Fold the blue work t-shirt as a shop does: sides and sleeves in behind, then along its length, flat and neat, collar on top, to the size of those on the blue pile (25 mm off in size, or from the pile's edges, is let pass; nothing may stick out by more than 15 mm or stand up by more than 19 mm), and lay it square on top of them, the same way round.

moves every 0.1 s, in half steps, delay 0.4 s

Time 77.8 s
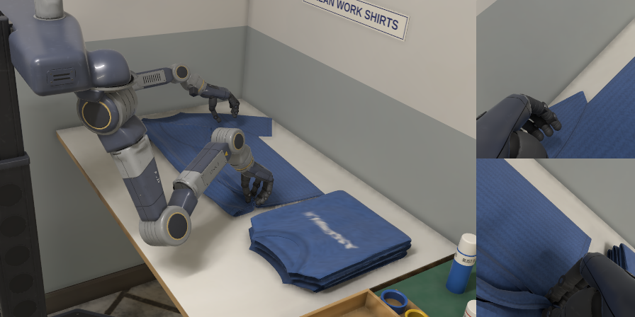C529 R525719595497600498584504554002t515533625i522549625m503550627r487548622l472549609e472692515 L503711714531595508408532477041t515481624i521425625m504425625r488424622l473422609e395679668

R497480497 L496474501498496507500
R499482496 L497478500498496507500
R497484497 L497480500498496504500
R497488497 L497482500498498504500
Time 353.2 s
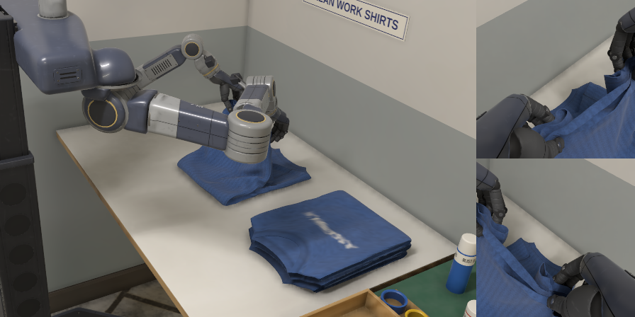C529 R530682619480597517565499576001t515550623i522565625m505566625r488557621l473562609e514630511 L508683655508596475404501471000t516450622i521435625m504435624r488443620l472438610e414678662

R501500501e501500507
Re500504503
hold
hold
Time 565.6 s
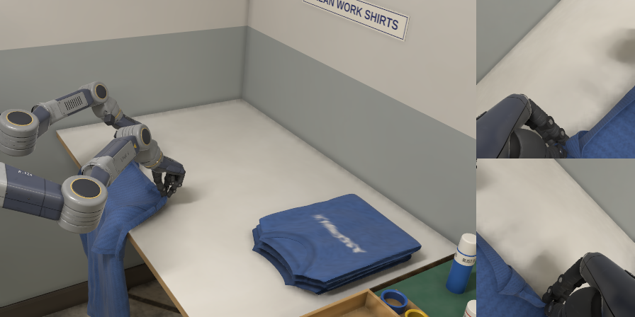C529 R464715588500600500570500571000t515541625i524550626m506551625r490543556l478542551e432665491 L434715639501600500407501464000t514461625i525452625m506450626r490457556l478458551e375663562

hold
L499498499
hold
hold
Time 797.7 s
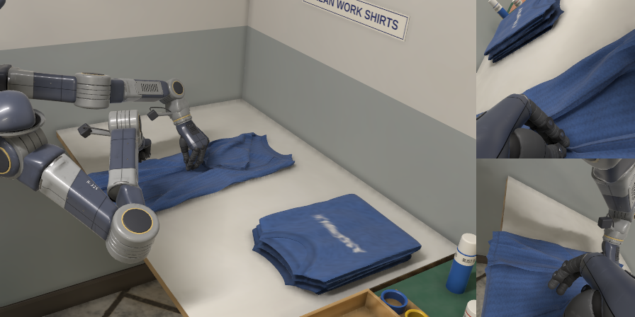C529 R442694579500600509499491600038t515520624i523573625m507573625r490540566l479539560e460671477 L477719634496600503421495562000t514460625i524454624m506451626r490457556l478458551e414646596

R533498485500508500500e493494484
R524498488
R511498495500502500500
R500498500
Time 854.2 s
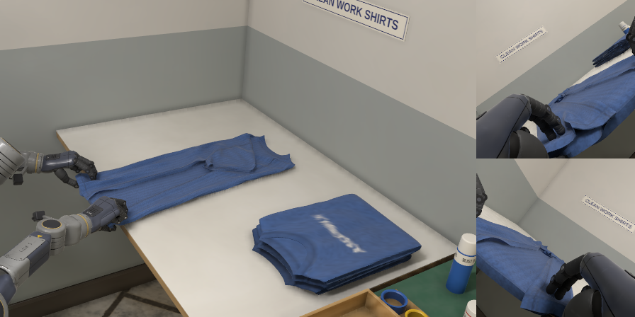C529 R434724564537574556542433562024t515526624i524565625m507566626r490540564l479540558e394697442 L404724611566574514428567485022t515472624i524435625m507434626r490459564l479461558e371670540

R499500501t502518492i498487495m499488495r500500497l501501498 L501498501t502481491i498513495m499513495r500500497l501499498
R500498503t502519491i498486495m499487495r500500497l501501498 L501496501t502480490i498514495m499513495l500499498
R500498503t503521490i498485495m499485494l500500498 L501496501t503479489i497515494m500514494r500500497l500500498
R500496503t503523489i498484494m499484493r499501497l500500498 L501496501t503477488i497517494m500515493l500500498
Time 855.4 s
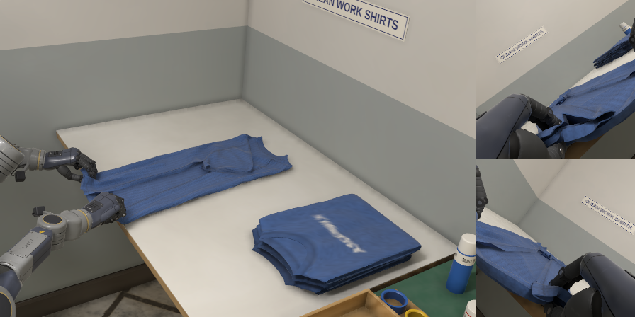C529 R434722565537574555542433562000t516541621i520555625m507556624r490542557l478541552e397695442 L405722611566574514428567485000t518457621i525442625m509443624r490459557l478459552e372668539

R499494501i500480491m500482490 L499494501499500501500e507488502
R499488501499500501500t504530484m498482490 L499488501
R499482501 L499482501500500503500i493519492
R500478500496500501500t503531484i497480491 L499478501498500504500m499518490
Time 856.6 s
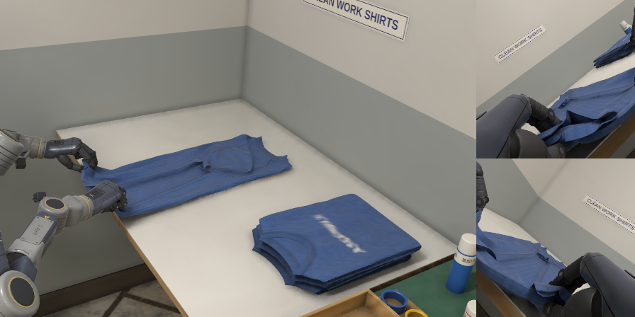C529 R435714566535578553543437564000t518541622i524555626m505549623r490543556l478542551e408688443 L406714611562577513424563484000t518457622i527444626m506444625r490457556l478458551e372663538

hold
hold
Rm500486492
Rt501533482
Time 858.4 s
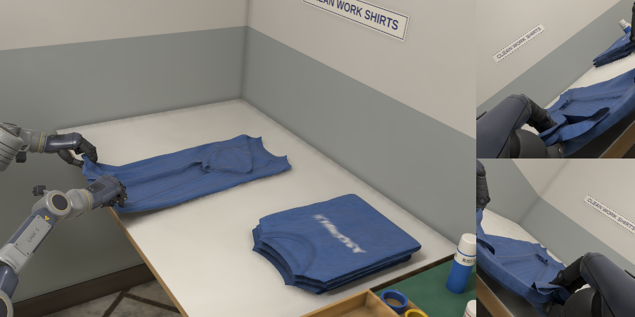C529 R435711566535579551544438565000t519541623i525554626m505547623r490543556l478542551e393700446 L406711611560579513423562484000t516457622i519442626m505445625r490457556l478458551e373660537

R519478515498500504500t501534481 L518478516496498504500
R519476515498500504500 L518476516496498504500
R521474516497500506500 L519472518494500503500
R523470519497500506500 L521472519496500504500
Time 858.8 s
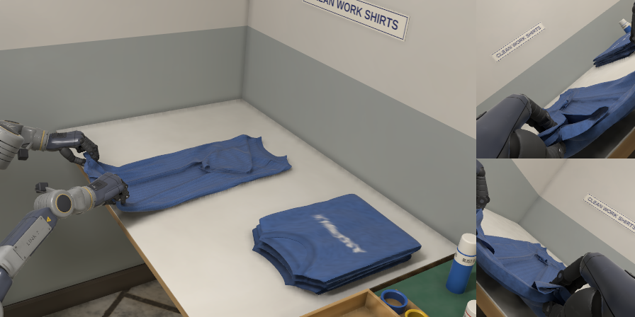C529 R436709567533579551545439566000t519541623i525554626m505547623r490543556l478542551e389705450 L408709612559579512422561483000t516457622i519442626m505445625r490457556l478458551e374658538

R525470521498500504500 L525470521496500504500
R526468522498502507500 L526468519496500504500
R526466522498502507500 L526468522496500504500e515468522
R526464522497500506500 L526466522494500505500e515464522
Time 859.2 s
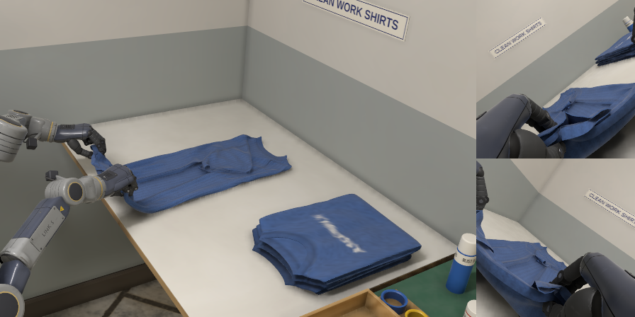C529 R441704570530582549547443567000t519541623i525554626m505547623r490543556l478542551e398704455 L412704616557582510421558481000t516457622i519442626m505445625r490457556l478458551e376655540

R529462522496500507500 L528464523494500505500
R529460525496500507500 L528462523496500507500
R529460525496500507500 L526460525496500507500
R529460525496500507500 L526460525496500507500
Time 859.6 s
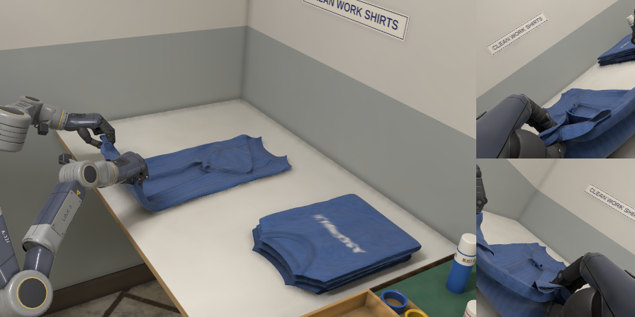C529 R447698575525584547551447568000t519541623i525554626m505547623r490543556l478542551e410700461 L418698620554584507419554479000t516457622i519442626m505445625r490457556l478458551e378649543

R529458525496500507500 L527460526496498507500e508468523
R529458525496500507500 L529458525496500507500e508466523
R529458525496500507500 L529458525496500507500e508468529
R530458526494500505500 L529460525494500508500
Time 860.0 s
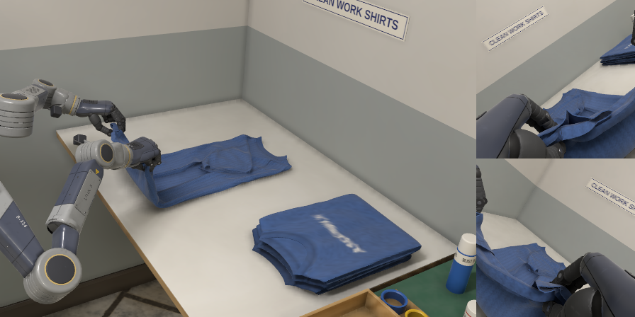C529 R454690580520587544553452570000t519541623i525554626m505547623r490543556l478542551e424690467 L425690625550587503416549477000t516457622i519442626m505445625r490457556l478458551e381643547

R530458526494500505500 L529458525496500507500
R530460526496502507500e527450532 L527460526496500507500
R529458525497502506500 L529458525497498506500
R529458525497500506500 L529460525497498506500
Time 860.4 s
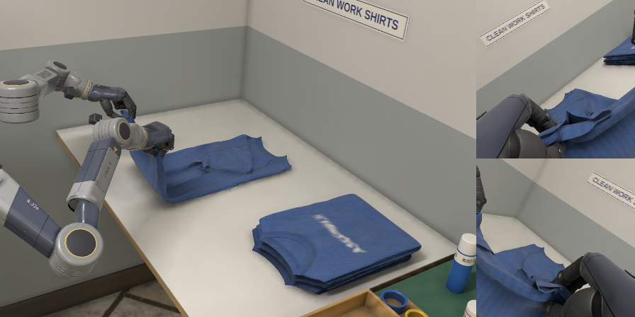C529 R460681586515590541556458572000t519541623i525554626m505547623r490543556l478542551e434679474 L431682631544590500413543475000t516457622i519442626m505445625r490457556l478458551e382636553

R529460525497500506500 L528460523496500504500
R529462525496500504500 L526462525496500504500
R528464523496500504500 L526464525497500506500
R528466523497500506500 L528466523497500506500e502482540
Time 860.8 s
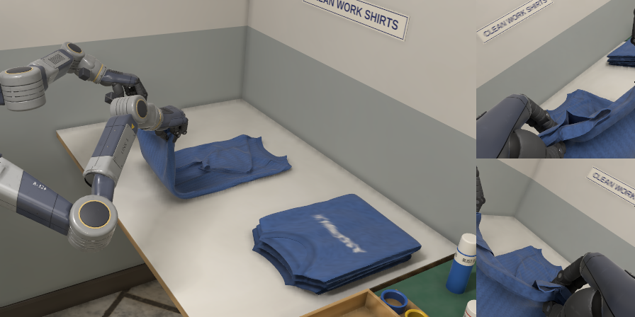C529 R467673592511592537558464573000t519541623i525554626m505547623r490543556l478542551e440668482 L438673636539592497411537473000t516457622i519442626m505445625r490457556l478458551e383632559

R529466522497500506500 L526468522496500504500
R526470522498500504500 L526470522497500503500
R525472521497500503500 L525474523498500504500
R525476521497500503500 L525478521498500504500
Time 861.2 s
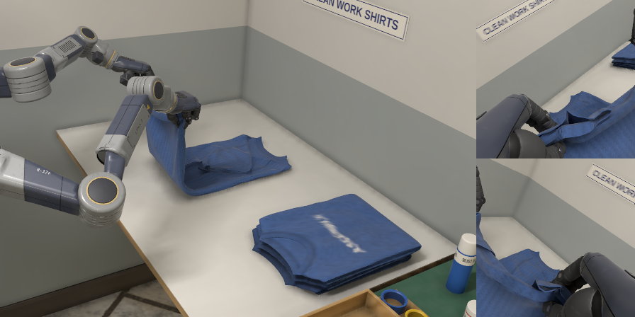C529 R474665597507594534559469574000t519541623i525554626m505547623r490543556l478542551e443659490 L444665642535594494409532472000t516457622i519442626m505445625r490457556l478458551e384629567

R525478521 L523480519497500503500
R523482519499502501500 L522482518
R521484516497502503500e496468534 L521482519499500501500
R519484515 L518484516497500503500
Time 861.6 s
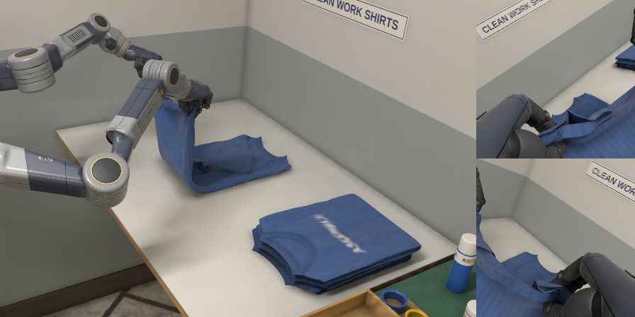C529 R481659602503595532560473575000t519541623i525554626m505547623r490543556l478542551e443652498 L451659647531595491408528472000t516457622i519442626m505445625r490457556l478458551e384626575

R517486515499500501500 L515486513
R508490509 L508492506
Le500498508
L499498499
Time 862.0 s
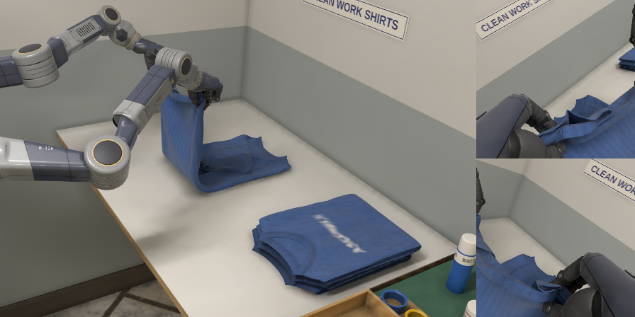C529 R486655606501595530561476575000t519541623i525554626m505547623r490543556l478542551e442646505 L456656651529595489408525471000t516457622i519442626m505445625r490457556l478458551e384626583

hold
hold
hold
hold
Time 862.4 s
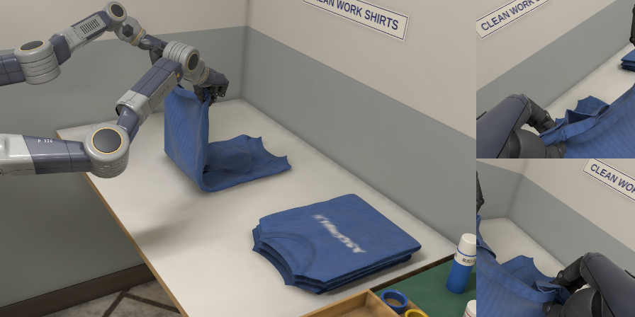C529 R489653609500596530561477575000t519541623i525554626m505547623r490543556l478542551e441643509 L459654653528595488407524471000t516457622i519442626m505445625r490457556l478458551e383625587

L496498498
hold
hold
hold
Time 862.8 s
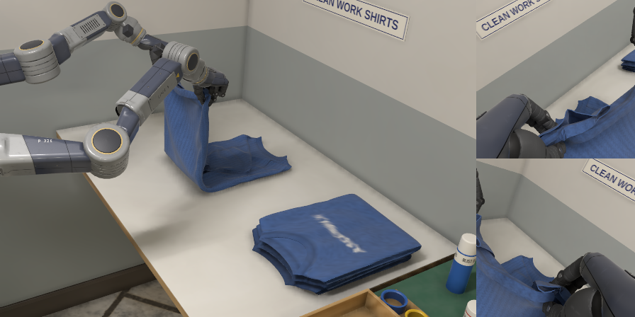C529 R489653608500595530561477575000t519541623i525554626m505547623r490543556l478542551e442643509 L459654653528595489407524471000t516457622i519442626m505445625r490457556l478458551e383625587

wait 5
R494498497 L494498497 B501500500
R489498494 L490498495 B503500500
R486500491 L486498491 B507500500
R483500488 L483500488 B510500500
R482500487 L481500488 B512500500
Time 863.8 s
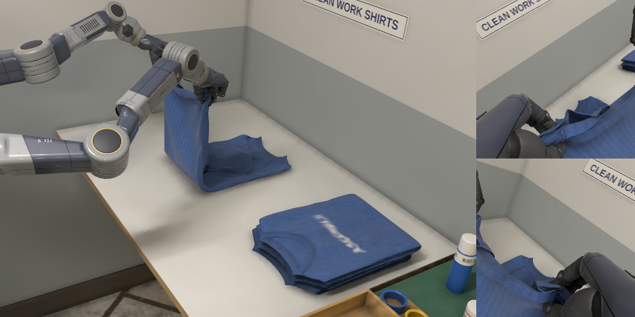C529 R489653608500595530561477575000t519541623i525554626m505547623r490543556l478542551e442643509 L459654653528595489407524471000t516457622i519442626m505445625r490457556l478458551e383625587

R478500485 L478500485 B513501500
R475498482 L474498484 B514501500
R472498482 L472498482e499490479 B514500500
R475498485 L475498485 B513500500
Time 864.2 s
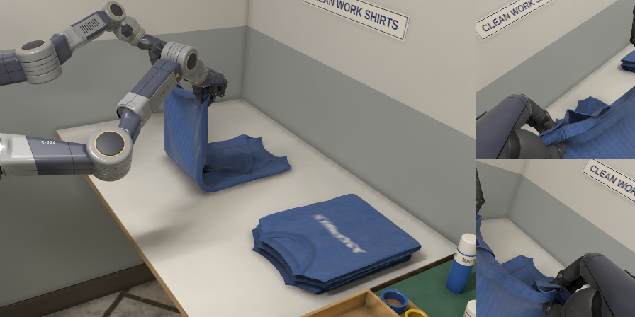C529 R488653608500595530561476575000t519541623i525554626m505547623r490543556l478542551e444644508 L458654653529595489408524471000t516457622i519442626m505445625r490457556l478458551e386625586

R479498487 L479498484 B511500500
R482498487 L481498488 B509500500
R483496491 L485498492 B507500500
L490498495 B504501500
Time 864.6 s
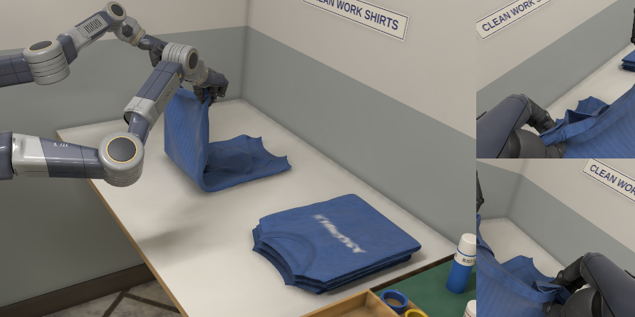C529 R489653608500595530561476575000t519541623i525554626m505547623r490543556l478542551e450646507 L459654653529595489408524471000t516457622i519442626m505445625r490457556l478458551e391624583

hold
hold
R496498498
hold
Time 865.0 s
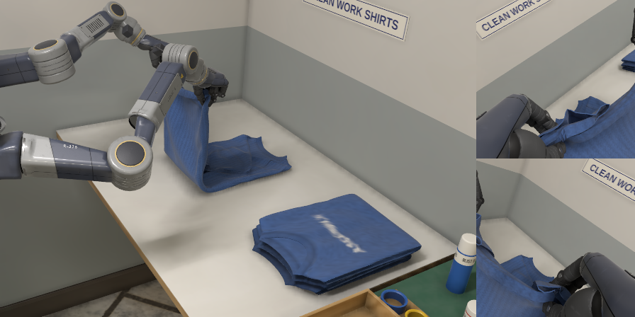C529 R489653608500595530561476575000t519541623i525554626m505547623r490543556l478542551e454648506 L459654653529595489407524471000t516457622i519442626m505445625r490457556l478458551e394623582

hold
hold
L497498500
hold
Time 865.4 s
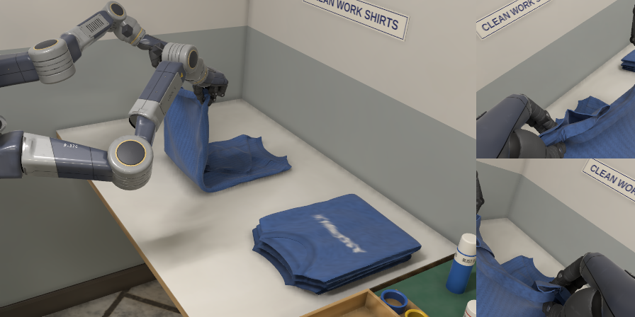C529 R488653608500595530561477575000t519541623i525554626m505547623r490543556l478542551e454648506 L458654653528595489407524471000t516457622i519442626m505445625r490457556l478458551e394623582

hold
hold
R494498497 L494500497 B501500500
R489498494 L489500494 B504500500
R485500492 L485498492 B508500500
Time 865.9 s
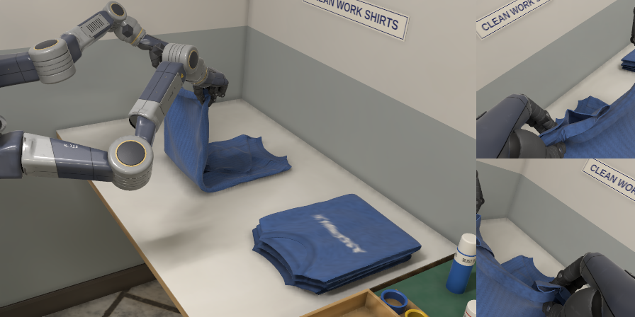C529 R489653608500595530561477575000t519541623i525554626m505547623r490543556l478542551e454648506 L459654653528595489407524471000t516457622i519442626m505445625r490457556l478458551e394623583

R483500491 L483498491 B510500500
R486500491 L485500492 B509500500
R487498493 L487500493 B507500500
L490496495
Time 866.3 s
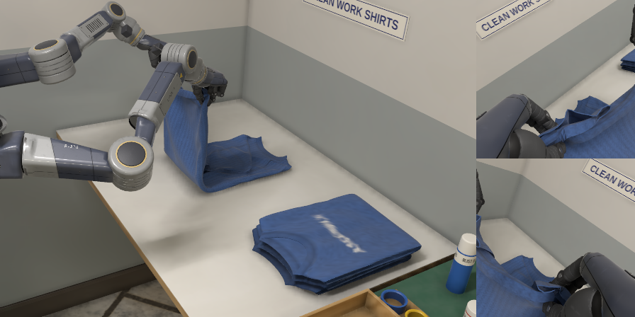C529 R488653608500595530561476575000t519541623i525554626m505547623r490543556l478542551e455648506 L458654653528595489407524471000t516457622i519442626m505445625r490457556l478458551e395623582

hold
hold
hold
hold
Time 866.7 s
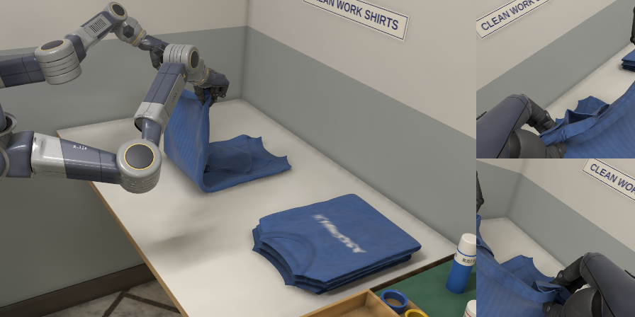C529 R489653608500595530561477575000t519541623i525554626m505547623r490543556l478542551e458649506 L459655653528595489407524471000t516457622i519442626m505445625r490457556l478458551e397622581

hold
L497498500
hold
hold
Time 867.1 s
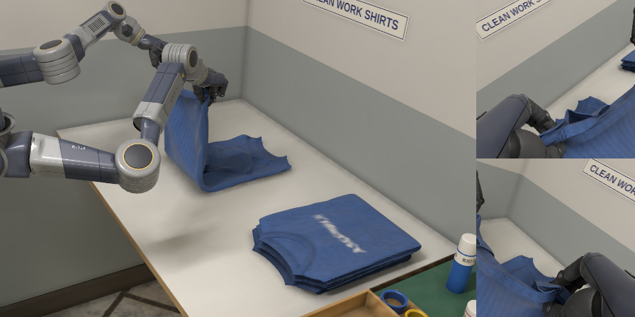C529 R489653608500595530561476575000t519541623i525554626m505547623r490543556l478542551e458649506 L458654653528595489407524471000t516457622i519442626m505445625r490457556l478458551e398622581

hold
hold
hold
hold
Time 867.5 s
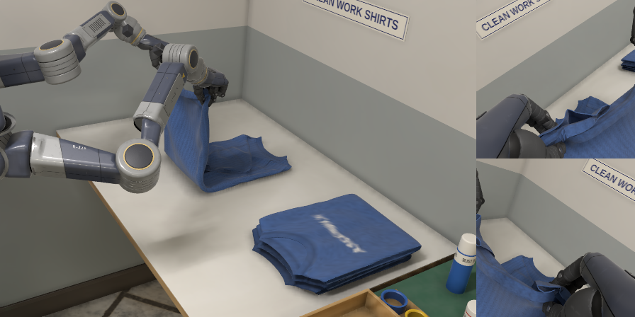C529 R489653608500595530561477575000t519541623i525554626m505547623r490543556l478542551e458649506 L459654653528595489407524471000t516457622i519442626m505445625r490457556l478458551e398622582

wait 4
R496498498 L496498498
R493498496 L492498497 B503500500
R489498494 L489498494 B505500500
R492500497 L493500496 B505500500
hold
hold
hold
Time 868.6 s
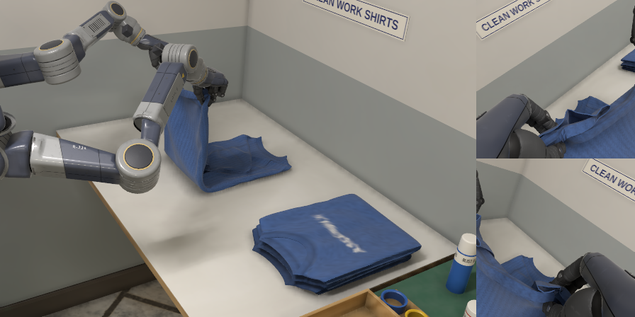C529 R488653608500595530561476575000t519541623i525554626m505547623r490543556l478542551e458649506 L458654653528595489407524471000t516457622i519442626m505445625r490457556l478458551e398622581

R494496497
hold
hold
hold
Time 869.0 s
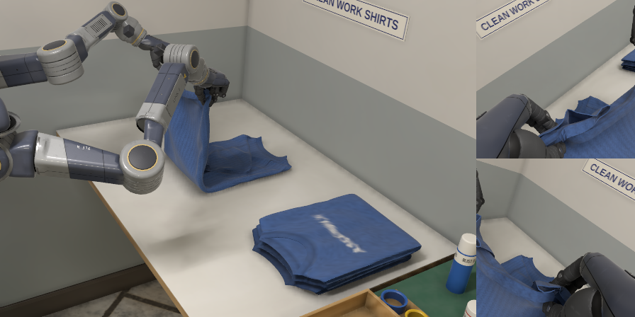C529 R489653609500596530561477575000t519541623i525554626m505547623r490543556l478542551e460649506 L459654653528595488407524471000t516457622i519442626m505445625r490457556l478458551e399622581

hold
hold
hold
hold
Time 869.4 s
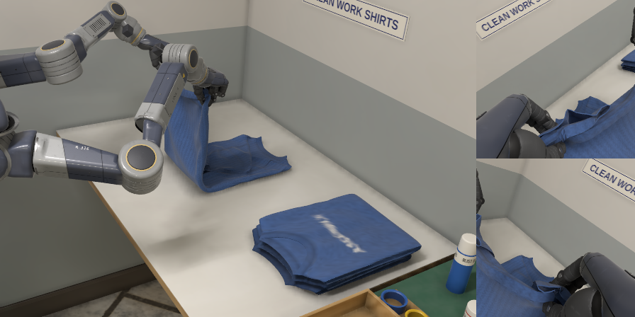C529 R489653608500595530561477575000t519541623i525554626m505547623r490543556l478542551e460649506 L459654653528595489407524471000t516457622i519442626m505445625r490457556l478458551e399622581

hold
hold
hold
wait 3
R489500494 L489500494
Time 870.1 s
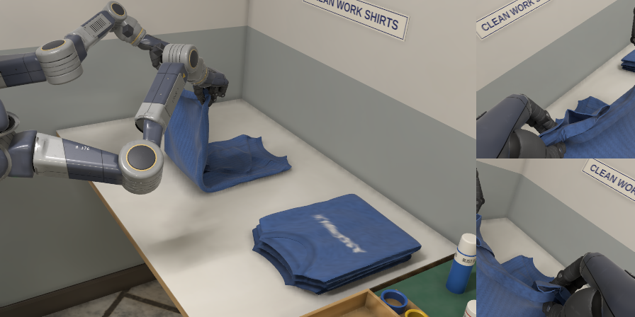C529 R489653608500595530561477575000t519541623i525554626m505547623r490543556l478542551e460649506 L459654653528595489407524471000t516457622i519442626m505445625r490457556l478458551e399622581

R481502488 L481502488e503516489
R475502482 L474502484e505526485
R471504481 L471502481
R468506481 L470504479
R467506479 L467506479
R465508478 L465508478e501518480
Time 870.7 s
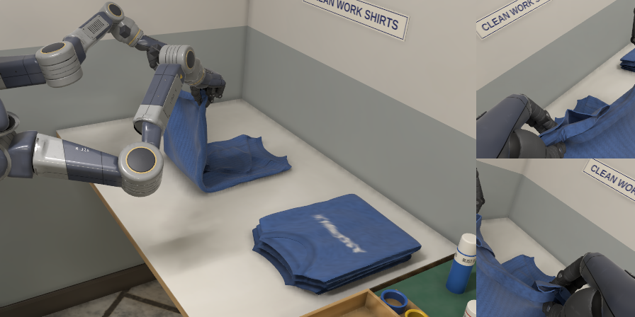C529 R486654607500595530561476575000t519541623i525554626m505547623r490543556l478542551e460650505 L456655651528595489407524471000t516457622i519442626m505445625r490457556l478458551e399623580

R464510476 L464508476e502530479
R463510475 L464510476
R463510475 L464512476499500501500
R462512478500500503500e496510479 L464512476498500504500
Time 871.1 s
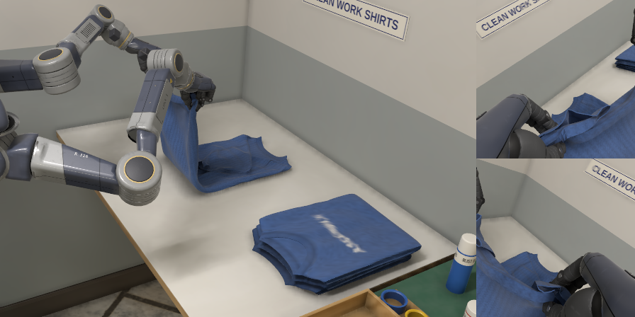C529 R480655602500595530561476575000t519541623i525554626m505547623r490543556l478542551e459653500 L450656647529595489408524471000t516457622i519442626m505445625r490457556l478458551e399626574

R465514478 L464512479
R467514479497500503500 L467514479
R468514478 L468514481497500503500e493492484
R471514481499498501500 L471514481e492486486
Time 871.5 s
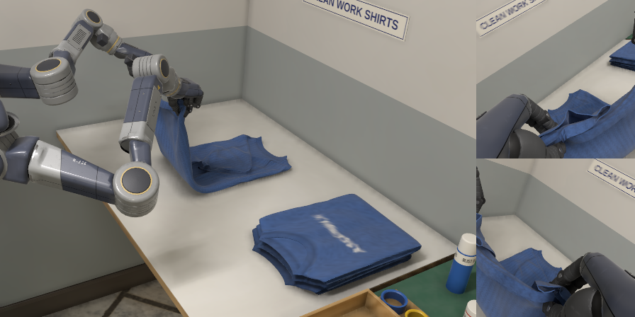C529 R472658597500595530562476575000t519541623i525554626m505547623r490543556l478542551e459656495 L443659641528595488407524471000t516457622i519442626m505445625r490457556l478458551e399630569

R474514484 L474514484
R475512485497500503500 L478514485
R481508488 L481510488500500503500
R489504494 L487504493
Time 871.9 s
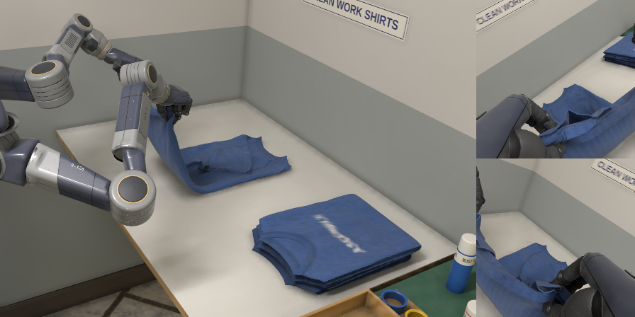C529 R466661592499596529562478575000t519541623i525554626m505547623r490543556l478542551e458659491 L436662637526596487407522470000t516457622i519442626m505445625r490457556l478458551e397631564

L493500498499502501500
hold
hold
hold
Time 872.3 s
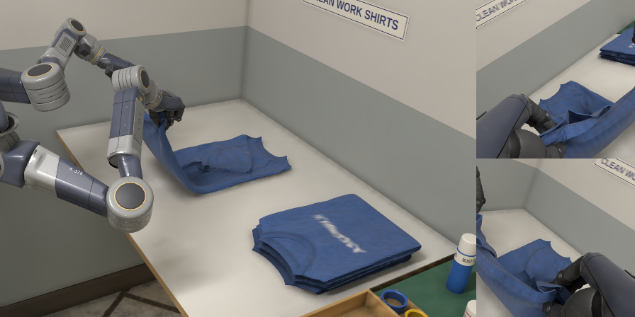C529 R462664589497596528562480576000t519541623i525554626m505547623r490543556l478542551e457661488 L432664633525596487407521470000t516457622i519442626m505446625r490457556l478458551e396631561

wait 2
Le504516504
Le508536509
Le508542509
hold
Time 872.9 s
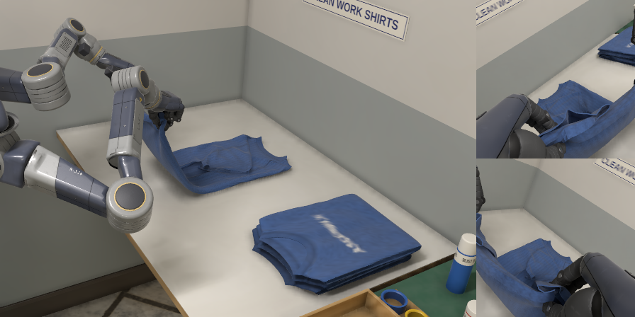C529 R462664589497596528562480576000t519541623i525554626m505547623r490543556l478542551e457661488 L432665633525596487406520471000t516457622i519442626m505446625r490457556l478458551e396631561

hold
hold
hold
hold
